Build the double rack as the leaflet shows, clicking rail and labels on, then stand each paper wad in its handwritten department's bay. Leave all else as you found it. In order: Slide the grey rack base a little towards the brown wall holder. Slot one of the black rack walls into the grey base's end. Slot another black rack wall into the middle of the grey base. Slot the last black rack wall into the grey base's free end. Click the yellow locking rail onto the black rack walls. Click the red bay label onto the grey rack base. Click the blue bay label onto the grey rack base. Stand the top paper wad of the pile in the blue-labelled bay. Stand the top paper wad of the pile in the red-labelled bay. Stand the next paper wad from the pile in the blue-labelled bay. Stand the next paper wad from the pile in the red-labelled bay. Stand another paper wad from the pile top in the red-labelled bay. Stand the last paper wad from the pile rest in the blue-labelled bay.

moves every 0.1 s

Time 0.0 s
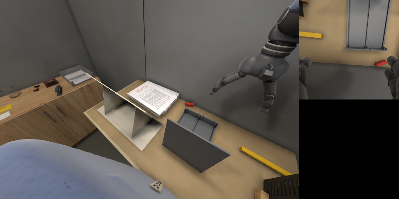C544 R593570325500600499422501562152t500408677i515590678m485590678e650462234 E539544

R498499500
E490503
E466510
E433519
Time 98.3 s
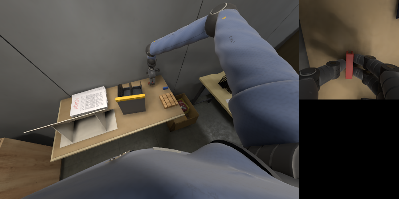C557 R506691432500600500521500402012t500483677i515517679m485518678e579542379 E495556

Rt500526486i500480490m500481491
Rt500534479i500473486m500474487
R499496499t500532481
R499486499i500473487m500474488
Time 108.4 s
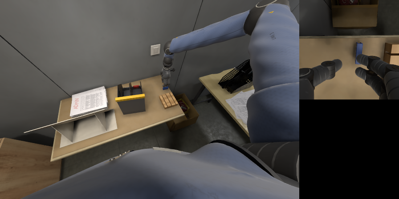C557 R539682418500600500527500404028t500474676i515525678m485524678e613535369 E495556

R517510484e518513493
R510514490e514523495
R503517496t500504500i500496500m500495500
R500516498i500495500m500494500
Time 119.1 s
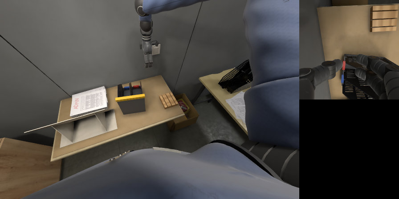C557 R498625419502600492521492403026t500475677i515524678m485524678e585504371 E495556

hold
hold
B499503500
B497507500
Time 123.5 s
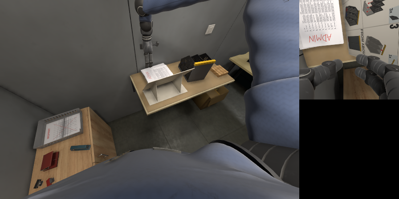C557 R498625419502600492521492403026t500475677i515524678m485524678e584504370 E495556

R507505505500506500500
R519512515500513500500
R532521525500520500500
R539526531501524500500
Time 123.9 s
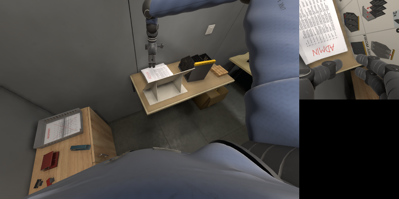C556 R509632428500600492498492400026t500475677i515524678m485524678e590510372 E495556

R543528534501527500500
R542527534501528500500e517527502
R542528533501527499500
R541527533502527499500
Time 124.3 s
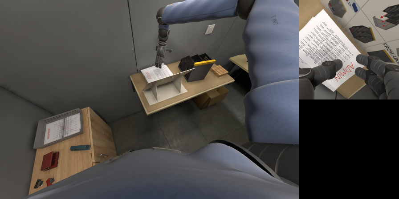C557 R528646443497600492457492410026t500475677i515524678m485524678e598522372 E495556

R542528534502528499500
R543529534501528500500
R543530534501528500500
R542529533502528500500
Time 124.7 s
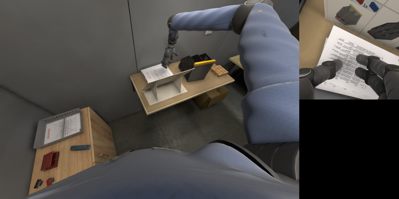C557 R547659459495600494423492436026t500475677i515524678m485524678e602536372 E495556

R538528531501526500500e495530505
R532524527501522500500
R522516519501516499500
R512509510501510499500
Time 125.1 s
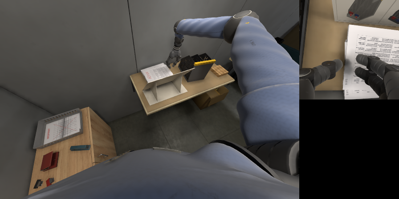C557 R560669469493600496408492462026t500475677i515524678m485524678e600546373 E495556

R504502503
R500499499501501500500
hold
hold
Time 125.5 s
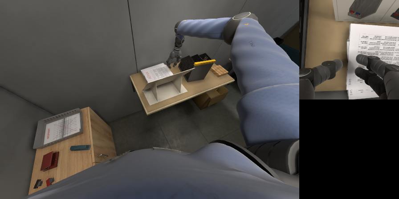C557 R561670470493600497407492464026t500475677i515524678m485524678e600548374 E495556

hold
hold
R498498498
R497498498
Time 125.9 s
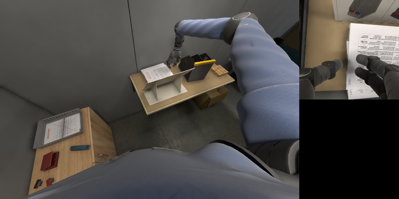C557 R560670470493600497407492464026t500475677i515524678m485524678e600548373 E495556

hold
hold
hold
R494507498
R489515497
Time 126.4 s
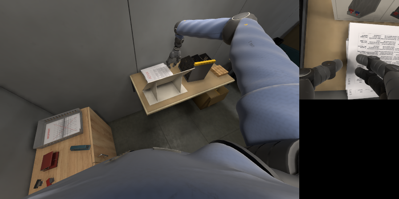C557 R559671470493600497407492464026t500475677i515524678m485524678e599549374 E495556

R487520496
R487519496
R491516496
R496511497
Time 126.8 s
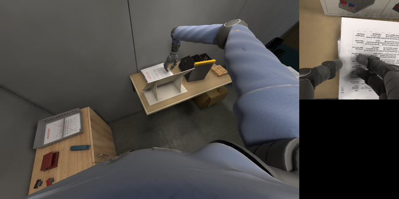C557 R555680469493600497407492464026t500475677i515524678m485524678e596554375 E495556

R499504499
hold
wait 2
R499500498
R499501498
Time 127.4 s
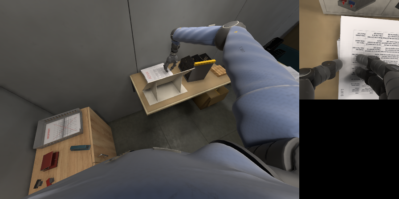C557 R555682470493600497407492464026t500475677i515523678m485523678e595556375 E495556

hold
hold
R490501495
R481501491
R476500489500500500500t500501500
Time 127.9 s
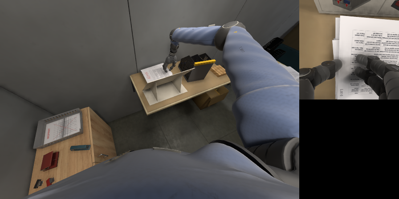C557 R551682469493600497407492464027t500474677i515523678m485523678e595556375 E495556

R474500488t500502500i500501501
R474500488
R474500488m500501501e488501503
R475500489m500501500e488502502
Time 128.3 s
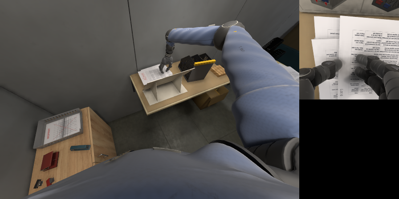C557 R541682464493600497407493464027t500474677i515523678m485523678e594555375 E495556

R476499489e489503502
R485492492t500502499e493500502
R491484495t500498499i500505500m500504500
R482481492501499500500t500495500i500505500m500505500
